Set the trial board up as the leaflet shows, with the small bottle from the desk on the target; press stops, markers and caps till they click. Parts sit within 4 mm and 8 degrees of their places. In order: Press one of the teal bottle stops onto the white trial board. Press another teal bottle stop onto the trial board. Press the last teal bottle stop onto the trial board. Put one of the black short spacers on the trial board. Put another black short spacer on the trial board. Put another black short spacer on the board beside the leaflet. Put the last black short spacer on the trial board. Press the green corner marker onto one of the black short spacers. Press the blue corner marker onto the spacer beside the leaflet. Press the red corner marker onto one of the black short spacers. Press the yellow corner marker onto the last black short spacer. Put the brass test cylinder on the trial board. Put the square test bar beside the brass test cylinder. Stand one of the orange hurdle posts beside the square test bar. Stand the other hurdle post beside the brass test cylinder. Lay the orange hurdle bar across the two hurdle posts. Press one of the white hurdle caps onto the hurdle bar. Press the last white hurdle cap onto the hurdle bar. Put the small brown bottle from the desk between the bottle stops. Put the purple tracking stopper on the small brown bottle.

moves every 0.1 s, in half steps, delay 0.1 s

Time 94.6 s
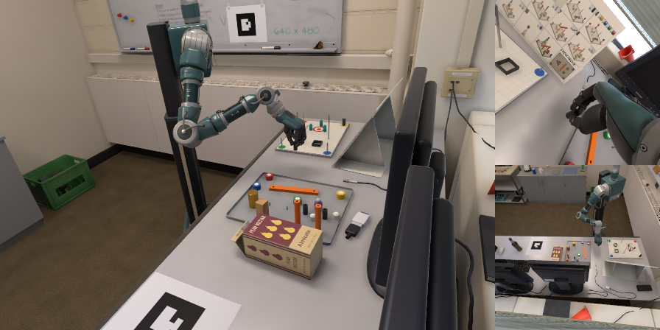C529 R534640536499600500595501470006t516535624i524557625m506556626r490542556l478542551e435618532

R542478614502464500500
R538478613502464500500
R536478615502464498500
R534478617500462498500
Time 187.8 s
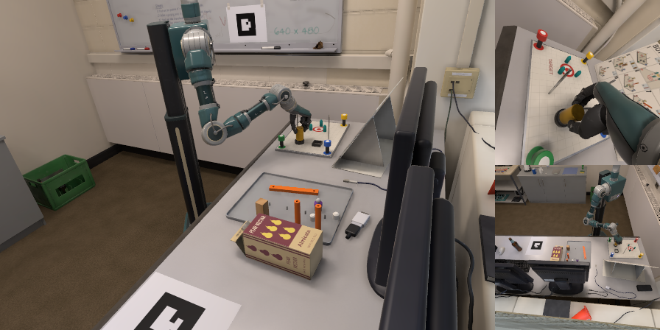C529 R547650591500600499587500549028t515524624i524567625m507567625r490543556l478542551e455625544

hold
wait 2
R496496502
R494496502
hold
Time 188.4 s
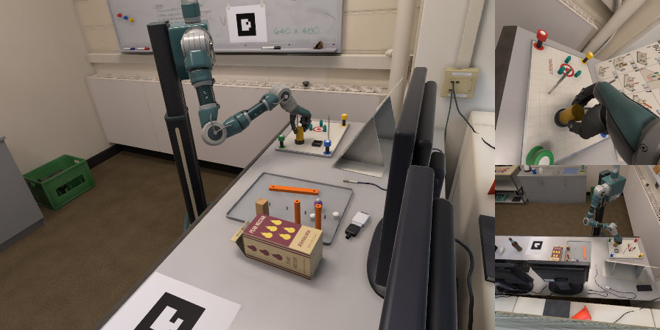C529 R546650591500600500587500549028t515524624i524567625m507567625r490543556l478542551e455625544

hold
hold
R500498500502500500500
R500500500t503520495m499491497
R498502500502500500500
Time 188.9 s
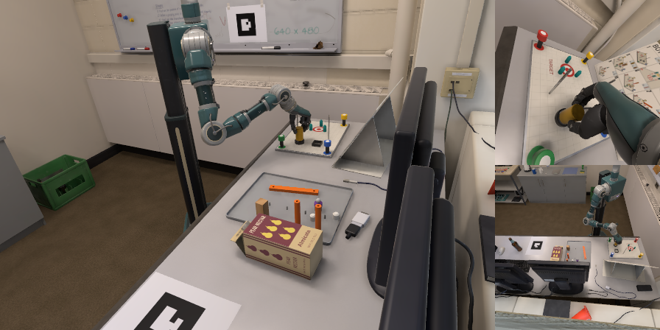C529 R546651591500600500587500549028t515524624i524567625m507567625r490543556l478542551e455625544

R498502502
R498504502
R498506502
R498504502
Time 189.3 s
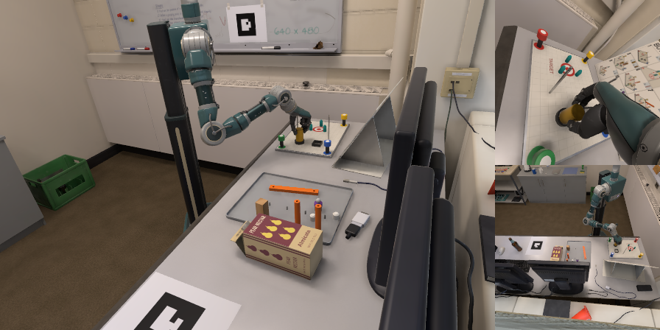C529 R546652591500600501587500549027t516524624i524567625m506566625r490543556l478542551e454625544

hold
hold
R498502502
R498508502
R498510502
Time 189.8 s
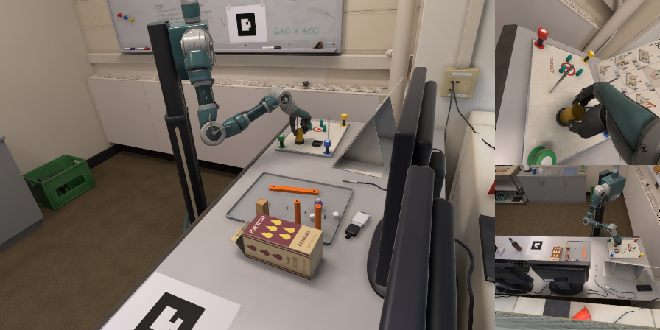C529 R546653591500600501587500549027t516524624i524567625m506566625r490543556l478542551e454625544

R500506502
Rt501519495i499489497m500492497
hold
hold
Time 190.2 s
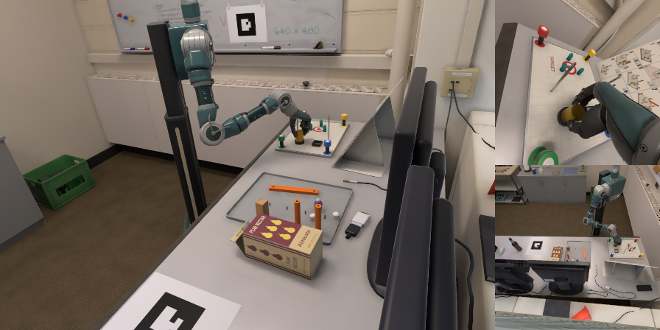C529 R546655591500600501587500549027t516524624i524567625m506566625r490543556l478542551e453625545

R498502500t500510498i499495499m500496499
R498500500t500501500i499500500m499500500
Rt500499500i500501500m500501500
Rt500498500i500502500m500502500
Rt500498500i500502500m500502500
R498494502t500498500i500503500m500503500
R498476500t500493500i500508500m500509500r500498504l500499503
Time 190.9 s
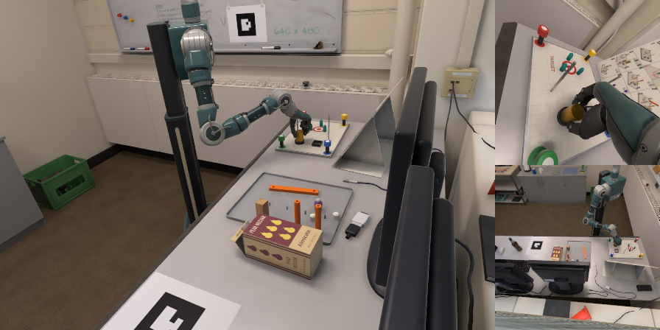C529 R546655591500600501587500549032t516522625i524570626m506569625r490543556l478542551e453625544

R498454494498502500500t500493500i500509500m501510500r500499503
R497436472498508500500t499494500i500506500r500498507l501498506
R496432448500512500500l500499503
R493446418500518500500r500500504l500500503
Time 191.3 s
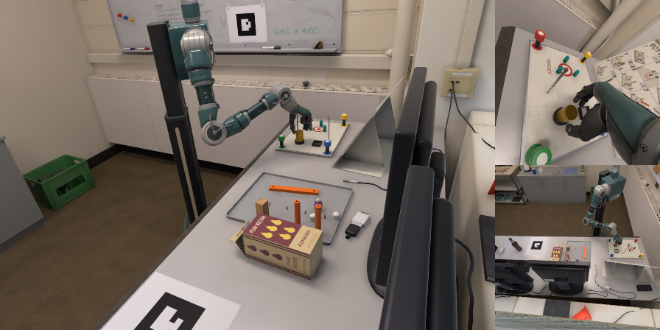C529 R546649590500600500588500548047t516516625i524578626m506578626r490542559l478541554e455624543

R490468400500522500500r500500502l500500502e471484461
R486484387500526500500r500500502e457484464
R484492385500526500500e453482468
R482496387498526500500l500500501e453480470
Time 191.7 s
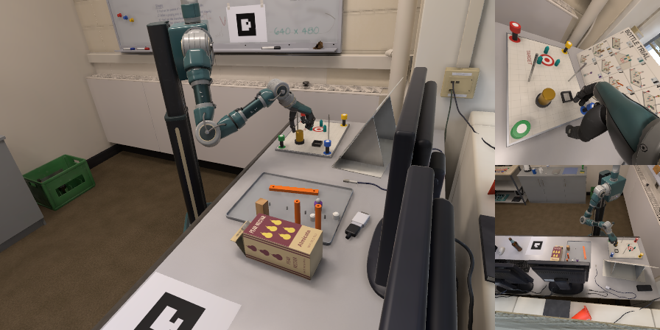C529 R545640570500600501594500534050t515514625i524579626m506579625r490541564l478540558e450621535

R478498387498526500500r500499501e453482474
R474498389498528500500
R472496389498528500500l501499501
R468496389498528500500
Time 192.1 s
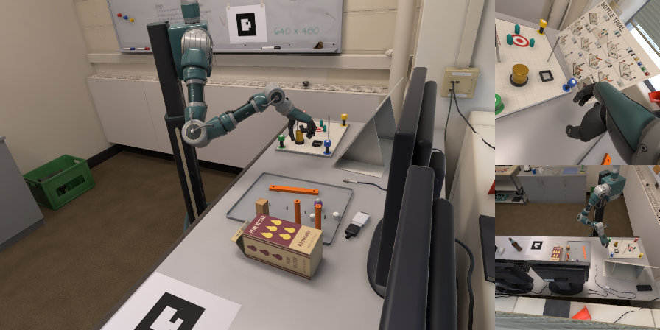C529 R541640547500600501599500516050t515514625i524579626m506579625r490540566l478540559e441617530

R466496389500528500500
R462496391500528500500
R458496392498526500500
R454498394498526500500
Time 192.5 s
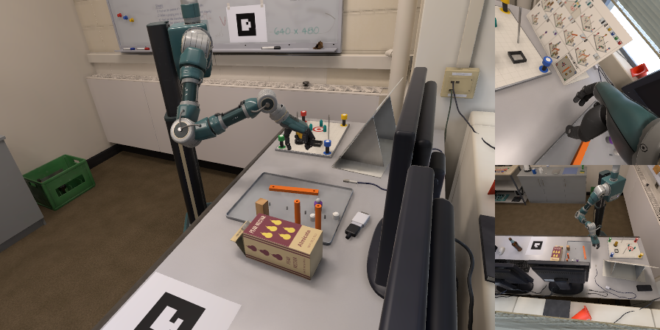C529 R535639524500600501600500496050t515514625i524579626m506579625r490540566l479539560e433614527

R452498396498528500500
R450496398500528500500
R448496398498528502500
R446496398498526502500
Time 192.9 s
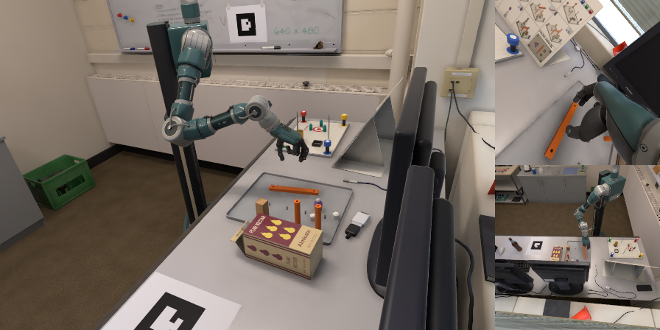C529 R527639505500600500598500480050t515514625i524579626m506579625r490540566l479539560e426612527

R442496402498526500500
R439496404500526500500
R435496406500528500500
R435496406498528500500
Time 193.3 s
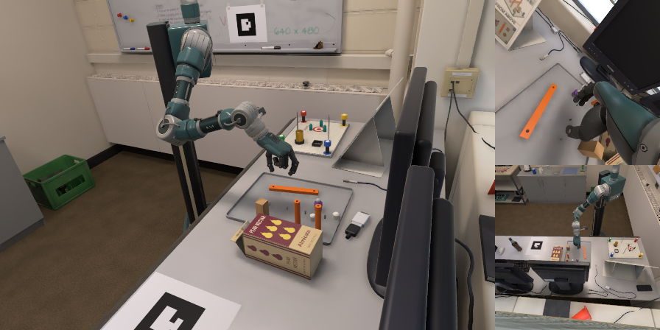C529 R515638482500600501592500461050t515514625i524579626m506579625r490540566l479539560e421610527

R433498410498526502500
R439510422498522502500
R448522436498518500500
R465534461498512500500
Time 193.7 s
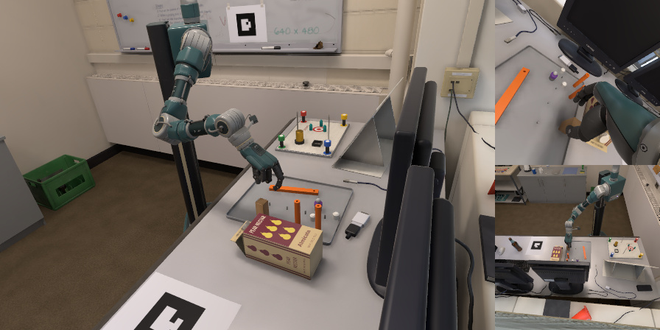C529 R502638464500600500584500445050t515514625i524579626m506579625r490540566l479539560e419608525

R483534479498508500500
R494524496
hold
hold
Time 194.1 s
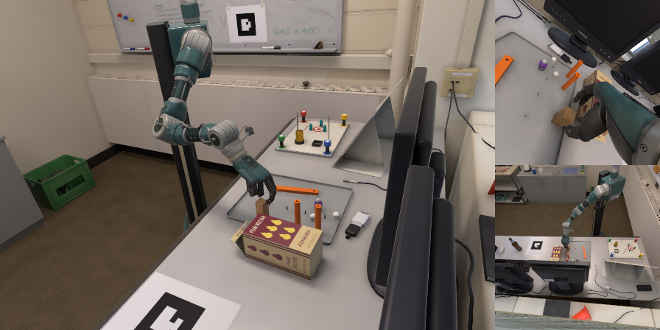C529 R497645458500600500580500440050t515514625i524579626m506579625r490540566l479539560e418609527

R502498502
hold
hold
hold
R502498502
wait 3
R500522504t500505500i500494500m500495500
R500542504502500502500
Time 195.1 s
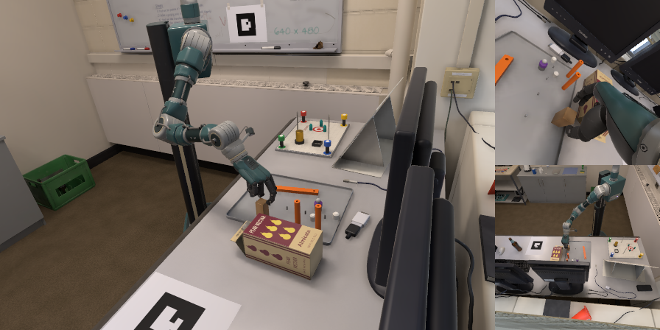C529 R497645458500600500580500440050t515514625i524579626m506579625r490540566l479539560e418609527

R500550504502502502500t500505500i500494500m500495500
R502538502t500505500i500494500m500495500
R500524502t500505500i500494500m500495500
R500510502t500505500i500493500m500495500
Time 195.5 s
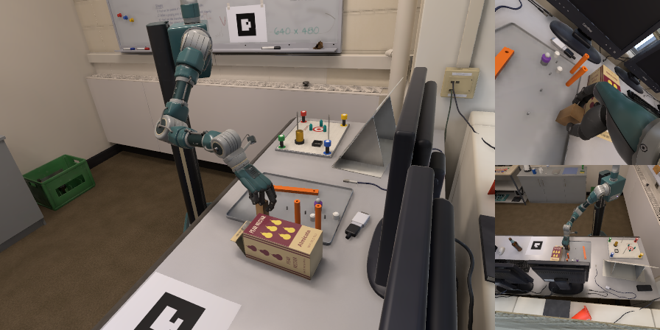C529 R497653458499600501579501439038t515519625i524572626m506573625r490540566l479539560e419611529

Rt500505500i500493500m500495500
Rt500505500i500493500m500495500
Rt500501500i499499500m500494500
Ri499500499m500494500
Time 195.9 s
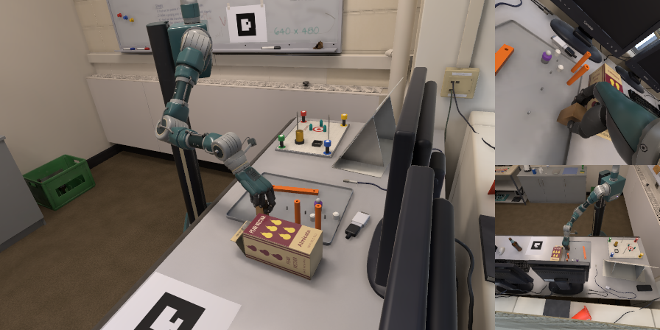C529 R498655458499600500579501439027t515524625i525565626m506567626r490540566l479539560e420612529

Rt501509498i499494498m500498499
Rt501516497i499490498m500497498r500500497l500500498
Rt501521495i499489498m500494497l501500497
Ri498489497m499493497r500500497
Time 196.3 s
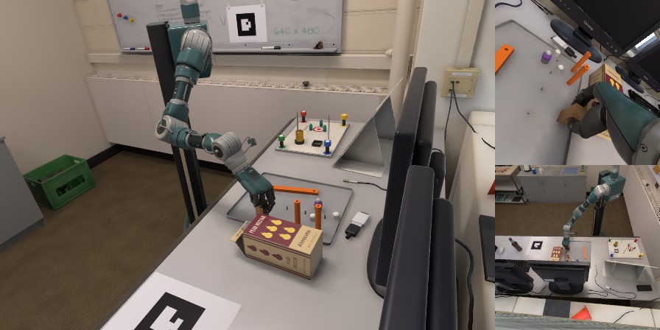C529 R498655458499600500579501439026t515524625i524564626m506566626r490540566l479539559e420612529

Rt502518495r500500497l501501497
Rr500500497
Rt503518495r500500497l500500498
Rr500500497l500500498
hold
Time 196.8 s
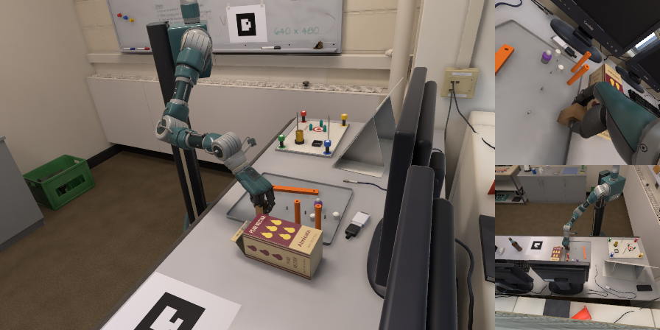C529 R497655458499600500579501439025t514525625i524564626m506566625r490540561l479540555e420612529

R502486504500498500500m500493497r500501497l500501498
R504462508500496500500
R513444524498490500500
R526440551500480500500r499501499l500501499
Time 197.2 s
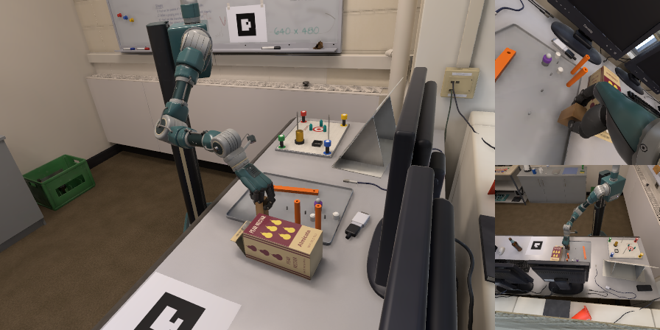C529 R498650459499600500580501441025t514525625i524564626m506565625r490540557l479540552e419611529

R541452578500470500500
R553470594500462500500
R558486604500458500500r500502499l500501499
R558494608502456500500
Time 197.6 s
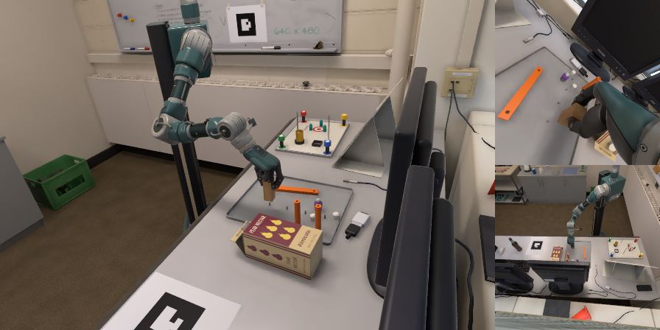C529 R506642474499600499591501459025t515525625i524564626m506565625r490541557l478541552e417610528

R560496608502456498500
R560498608502456498500e522506497
R560496608500456500500
R560496608500456500500
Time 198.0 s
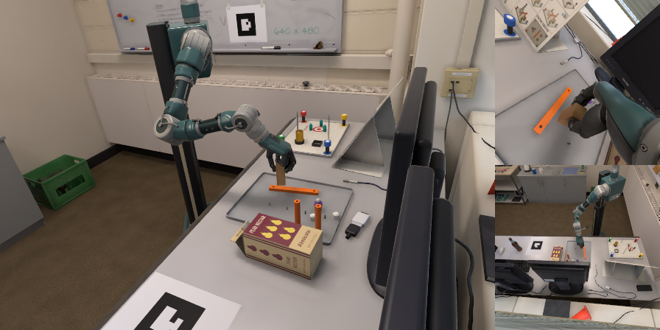C529 R518642496500600500599500488025t515525625i524564626m506565625r490543556l478542551e419610527

R558496608500458500500
R558496608502458498500
R558496606502456500500
R558496606500456500500
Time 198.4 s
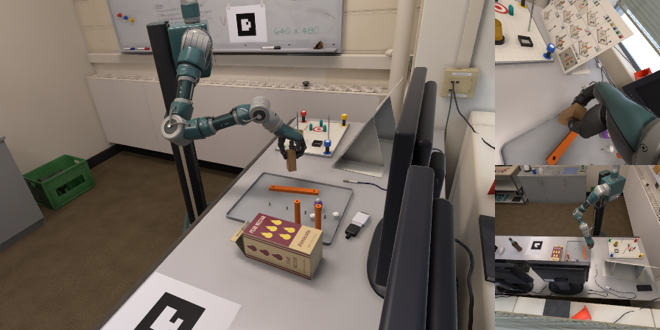C529 R529641517500600500598500518025t515525625i524564626m506565625r490543556l478542551e427610524

R560496606500456500500
R558496608500458498500e576504493
R558494608502458500500e582508499
R558494608502458500500
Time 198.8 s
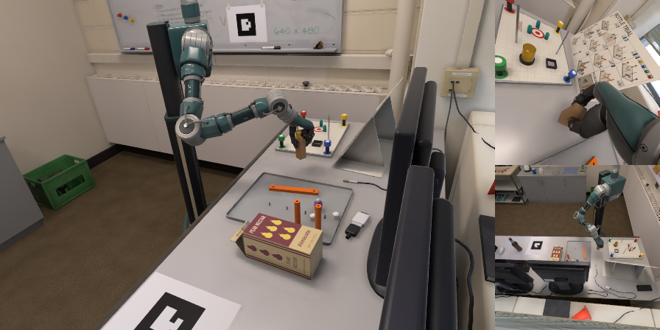C529 R541641538500600499589501546025t515525625i524564626m506565625r490543556l478542551e440610521

R558494606502456500500
R558496606502456498500
R558496608502458498500
R556496608502458498500
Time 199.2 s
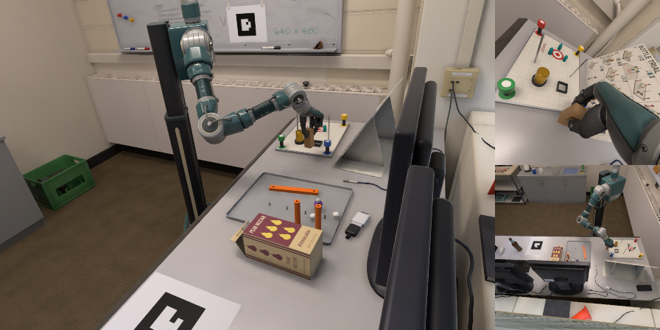C529 R553640559500600500571501571025t515525625i524564626m506565625r490543556l478542551e458611522

R552502602500460500500e594510551
R547516588500464500500
R534528567500474500500
R519536539502484498500
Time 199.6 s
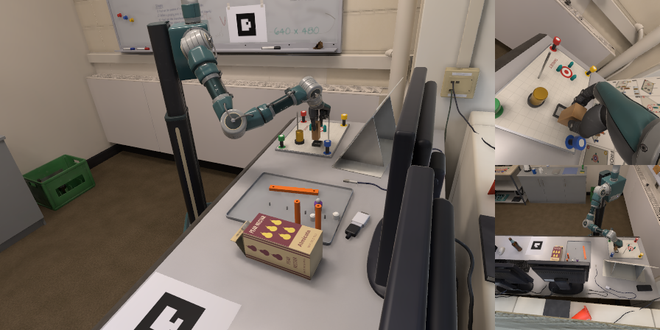C529 R563642579499600500549501587025t515525625i524564626m506565625r490543556l478542551e477612532

R505530516
R500516506
Rt503518495i499488496m500494498
hold
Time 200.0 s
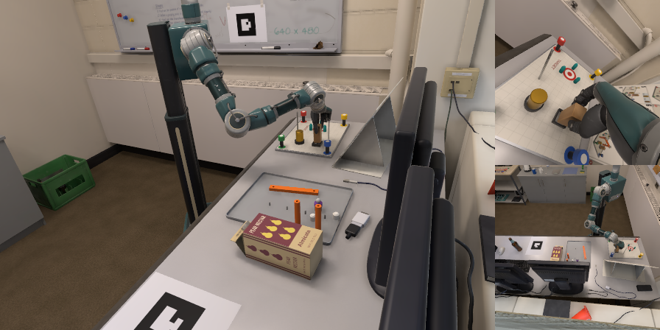C529 R565647582500600500545500589025t515525625i524564626m506565625r490543556l478542551e480614536

hold
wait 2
R496498500
hold
hold
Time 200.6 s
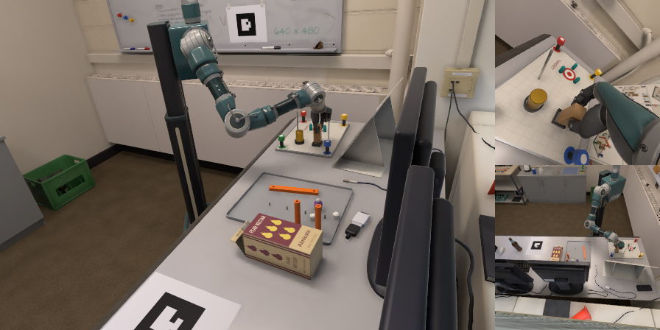C529 R565647582500600501545499589025t515525625i525564626m506565625r490543556l478542551e480614536

hold
R500502504500506502500
R500504506500512504500
R500506506
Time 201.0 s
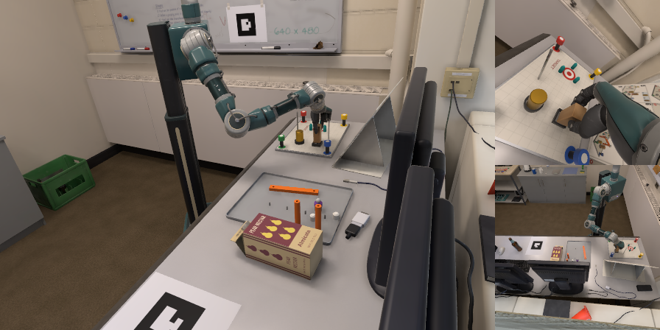C529 R565647582499600501548500588025t515525625i525564626m506565625r490543556l478542551e480614536

R498506504
R498508502
R498508502
R498506502t504518496i497488496
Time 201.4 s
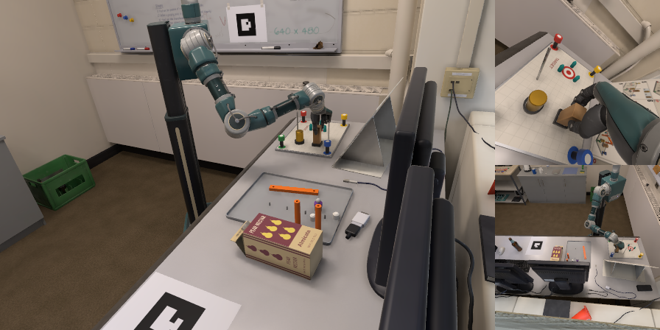C529 R565649582498600501550500587025t515525625i525564626m506565625r490543556l478542551e480614537

hold
hold
hold
R498504502
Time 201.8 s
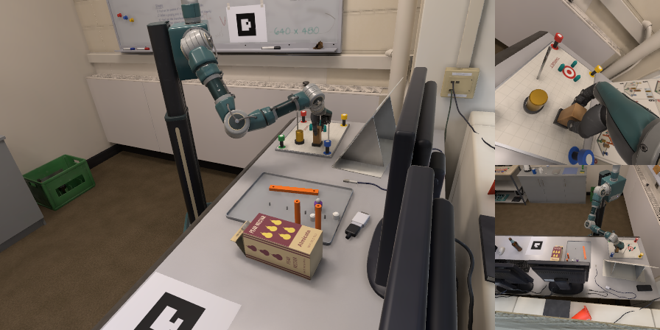C529 R565649583498600501550500587025t516524625i523564626m506565625r490543556l478542551e479615537

R500510502500496502500
R500512502
R500508500
hold
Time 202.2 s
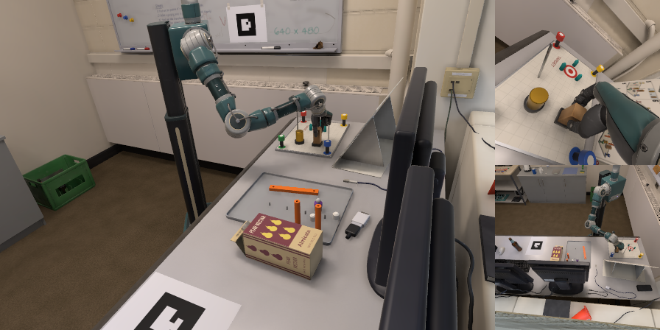C529 R565651583497600501549501587025t516524625i523564626m506565625r490543556l478542551e480615537

hold
Rt501514497i499491498m500496499
R500500502t500505499i500497499m500499499
Rt500499500i500501500m500501500
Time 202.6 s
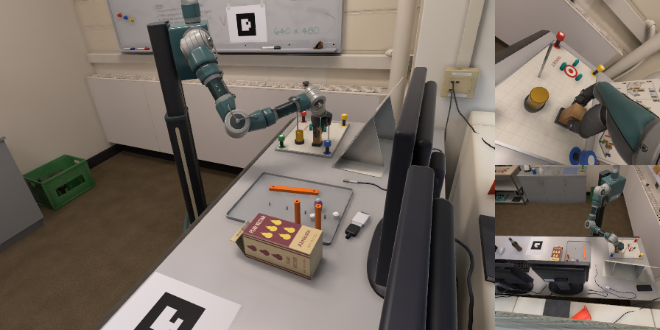C529 R565652582497600501548501587025t516524625i523564626m506565625r490543556l478542551e480615537

Rt500499500i500501500m500501500
Rt500498500i499502500m500502500
Rt500498500i500502500m500503500
Rt500495500i500507500m500506500r500499501l500499501
Rt500493499i500510499m500508500r500497503l501498504
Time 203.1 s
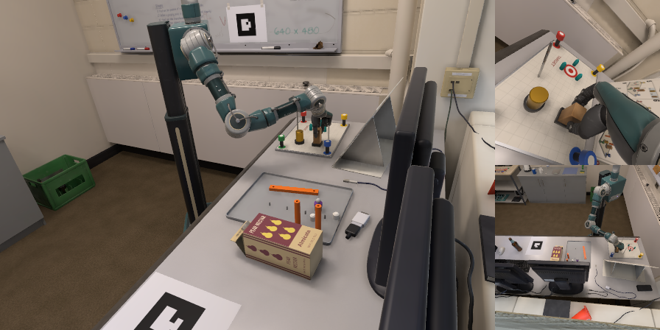C529 R565652582497600501549501587030t516521625i523566626m507568625r490543556l478542551e480615538

Rt500497499r500498506l500499503
Rr500499504l501498505
R498498500i501501500r500500503l500500503
R498486500t500506500i501496500m500496500r500500505l501499505
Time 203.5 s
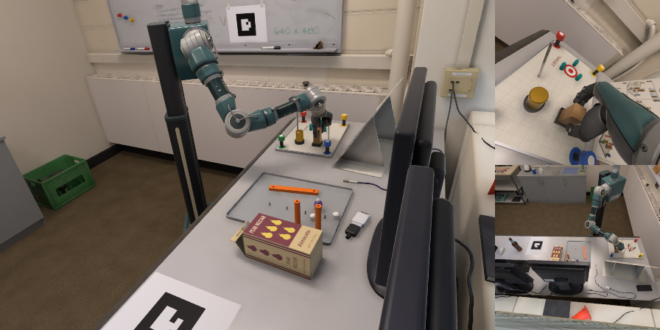C529 R565652582497600501549501587044t515517624i523576625m507575625r490540561l478540555e480615538

R496464498
R493440486500506500500t499501500i499500500m500499500
R489426464500512500500t500505500i499498500m500498500r500501500l500499500
R484432435500520500500t499500500i500498500m500499500r500500501
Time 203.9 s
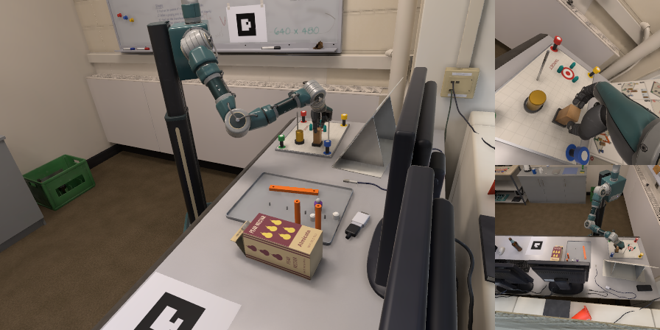C529 R565644580497600501551501586037t515521624i523574625m507572625r490540566l479539560e480613536

R479452411500528500500t500503500i500498500m500498500r500500501
R476476395498534500500t500508498i500495499m500495498r500500498l500501498e446486454
R476488387498536500500t500499500i500499500m500501500r499500500l500500501e441488460
R476494387498536500500m500501500r500500501
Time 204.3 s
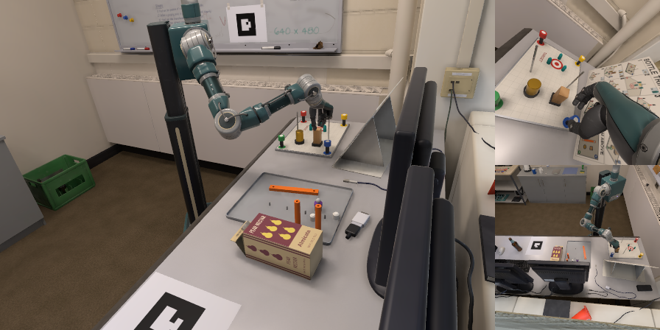C529 R561636562498600501567501574027t515527623i523569625m506569624r490540565l478539558e473610526

R476496387500534500500i500502501r500500501
R476496387498534498500
R476496385498536498500
R474494387498536500500
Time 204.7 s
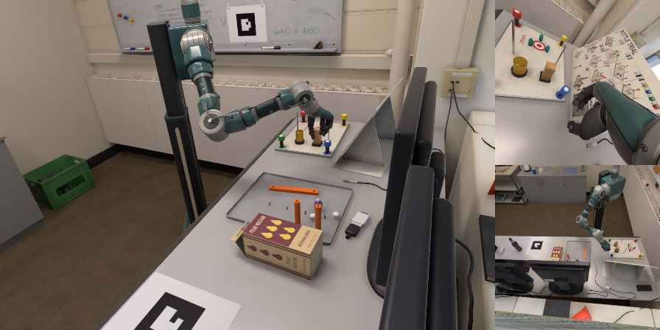C529 R558635542498600501581501559033t515522624i523571626m507571625r490540566l478539560e462607519

R474496387498536500500
R476496387498536500500e466494489
R476496387498536500500e472496493
R474496387498536500500
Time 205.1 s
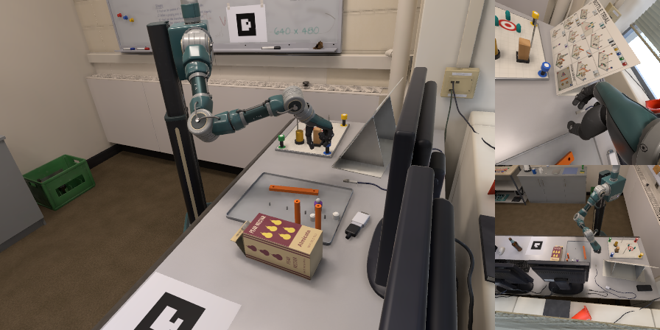C529 R553635518499600501593500537033t515522624i523571626m507571625r490540566l478539560e453604515

R474494387498536500500
R474496387498536500500
R476494387498534498500
R476496387498534500500
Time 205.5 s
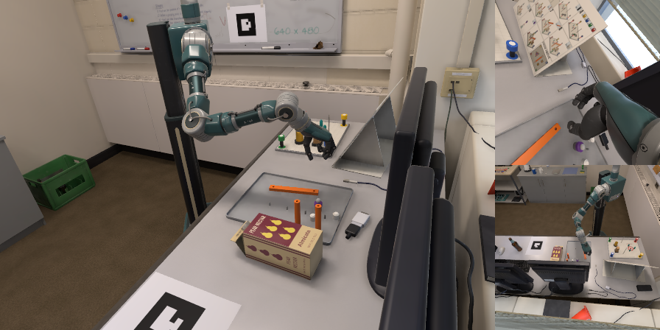C529 R548634492499600501600501509033t515522624i523571626m507571625r490540566l478539560e449603514

R476494387498536500500
R476494387498536500500
R474494387498536500500
R474494387498536500500
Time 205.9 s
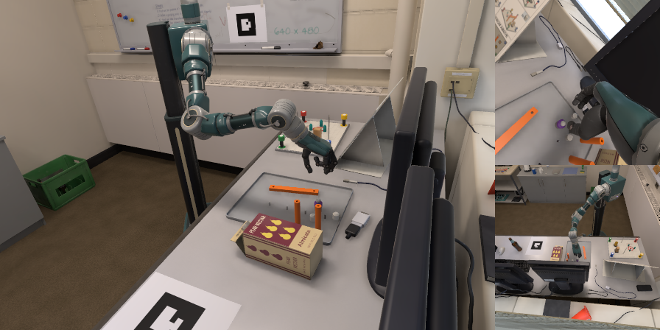C529 R544634469500600501599501485033t515522624i523571626m507571625r490540566l478539560e450599511

R476492387498536500500
R478500397498534500500
R479514411496530500500
R484528435496522500500
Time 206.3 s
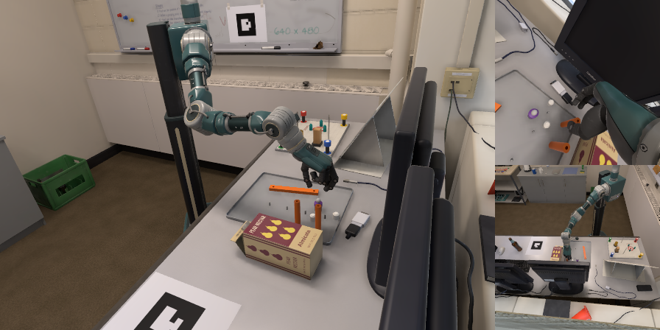C529 R540634447500600501592501462033t515522624i523571626m507571625r490540566l478539560e454594507

R491536464498512500500
R497528486
hold
R498502502498500500500
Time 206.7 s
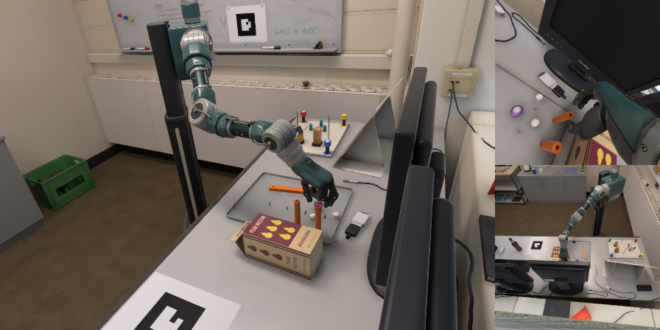C529 R539640440500600501589501455033t515522624i523571626m507571625r490540566l478539560e458592507

hold
hold
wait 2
R496496506
hold
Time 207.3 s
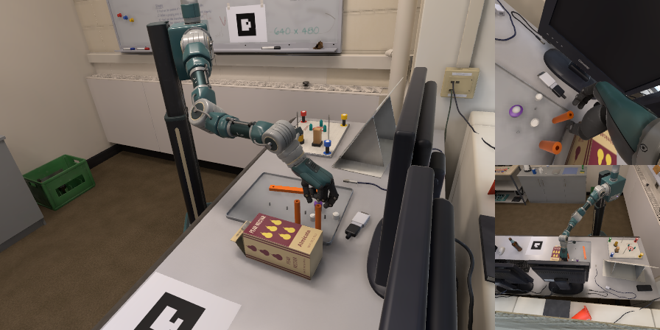C529 R539640440500600500589500455033t515522624i523571626m507571625r490540566l478539560e458593507

hold
hold
R500520504t500502500i500496499m500498500
R500542504t500504500i500494499m500496500
R498550504t500504500i500495500
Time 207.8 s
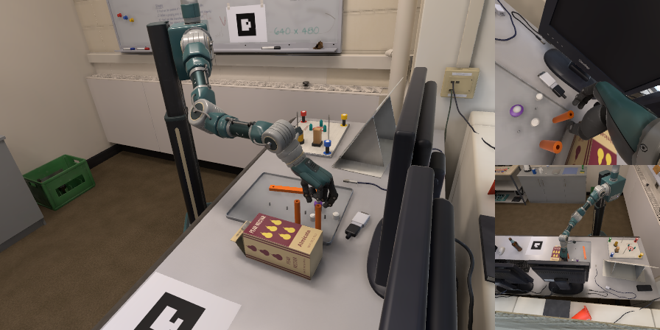C529 R538640440500600500589500455033t515522624i523571626m507571625r490540566l478539560e458593507

R498536504t500504500i500496500m500496500
R498518504t500503500i500496500m500496500
R496508504t500503500i500495500m500496500
Rt500503500m500496500
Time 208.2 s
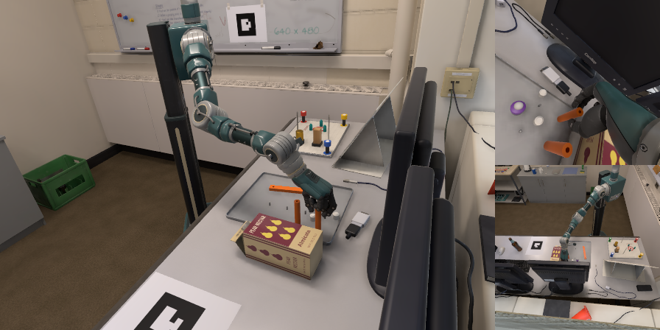C529 R539649440499600500589501455022t515527624i523564625m506565625r490540566l478539560e460595509

Rt500504500i500496500m500496500
Rt500504500i500495500m500496500
Rt500504500m500496500
Rt500499500i500501500m500496500
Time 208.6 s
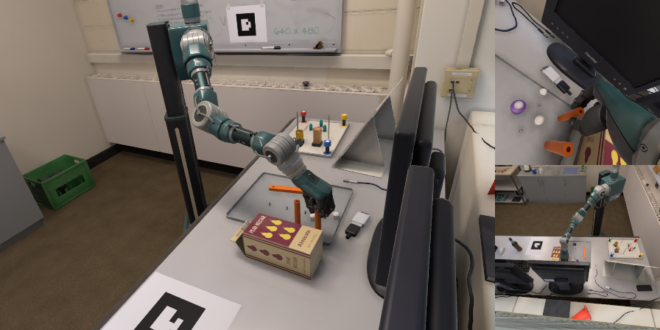C529 R539650440500600500589500455014t515531624i524559625m506560625r490540566l478539560e460595509

Ri500501500m500495500
Rt500504499i500497499m500500499
Rt501510498i499494499m500499499r500500498l501501498
Rr500500497
